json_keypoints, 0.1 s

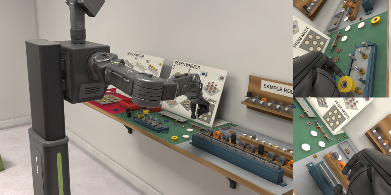R 402 -379 154, 0 0 -100, 96 29 0, 12, tips 14 22 91, 14 57 92, 5 36 62, -9 34 55, -18 33 50. L 429 21 79, 0 0 -100, -70 71 0, 17, tips 12 -18 104, 13 -59 105, 5 -38 53, -8 -36 47, -18 -35 43. Base. Camera -625 -1411 640, 57 78 -27, 81 -59 1
{"right": {"points": [401.7, -378.5, 273.9, 386.7, -383.7, 153.8, 417.2, -374.3, 153.9], "thumb": [14.4, 22.0, 90.6], "index": [14.3, 56.8, 91.7], "middle": [5.2, 36.3, 62.2], "ring": [-8.7, 34.0, 55.1], "little": [-18.3, 32.7, 50.3]}, "left": {"points": [428.5, 21.4, 198.6, 415.4, 34.7, 78.6, 441.7, 8.2, 78.6], "thumb": [11.6, -18.3, 104.3], "index": [12.6, -58.6, 104.9], "middle": [5.4, -37.9, 53.0], "ring": [-8.1, -35.7, 47.2], "little": [-18.3, -35.2, 42.5]}, "base": [0.0, 0.0, 0.000]}

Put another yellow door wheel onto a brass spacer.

{"right": {"points": [402.1, -378.4, 273.8, 386.8, -383.9, 153.8, 417.8, -374.3, 153.8], "index": [14.3, 55.9, 91.6], "middle": [5.2, 36.5, 61.8], "ring": [-8.7, 34.0, 55.0], "little": [-18.1, 32.6, 50.3]}, "left": {"points": [429.1, 23.1, 196.1, 419.9, 29.5, 76.1, 435.7, 13.6, 76.1], "thumb": [13.6, -27.3, 103.3], "index": [13.7, -50.0, 103.1], "middle": [5.4, -37.9, 52.9], "ring": [-8.2, -35.9, 47.2], "little": [-18.1, -35.2, 42.4]}, "base": [0.0, 0.1, 0.000]}
